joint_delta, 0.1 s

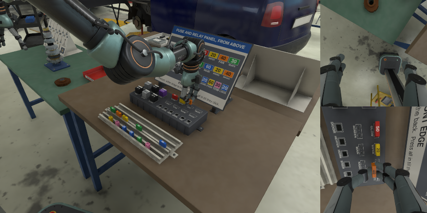R joints 19 36 60 33 -79 9, 501 -539 955, 9 -3 -100, 90 -43 9, 2, tips 0 -10 145, 12 10 146, -12 9 146. L joints 23 21 92 21 -114 91, 515 360 1084, 0 0 -100, 0 -100 0, 126, tips 0 75 145, 12 -74 147, -12 -74 147. Torso joints 931. Base. Camera -226 -625 1442, 78 23 -59, 29 -96 1

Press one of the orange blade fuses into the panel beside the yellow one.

R535490446481519476498t500530481i500476487m500475486 L498501503502499501500 B500500500
